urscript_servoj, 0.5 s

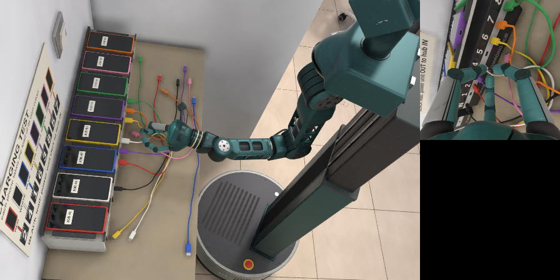R joints -36 -15 116 83 25 93, 482 169 81, 87 18 -46, -45 -7 -89, 15, tips 0 -16 152, 14 8 152, -14 8 152. Torso joints 663. Base. Camera 205 733 1228, 7 -49 -87, -89 -41 17
servoj([-0.6340, -0.2630, 2.0219, 1.4419, 0.4426, 1.6263])
rq_move(229)
set_thumb([0.000, -0.016, 0.152])
set_index([0.014, 0.008, 0.152])
set_middle([-0.014, 0.008, 0.152])
set_torso([0.663])
set_base([0.000, 0.000, 0.0000])

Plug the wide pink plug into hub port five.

servoj([-0.8209, -0.2401, 2.1345, 1.8366, 0.7965, 1.1600])
rq_move(228)
set_base([0.000, 0.000, -0.0003])
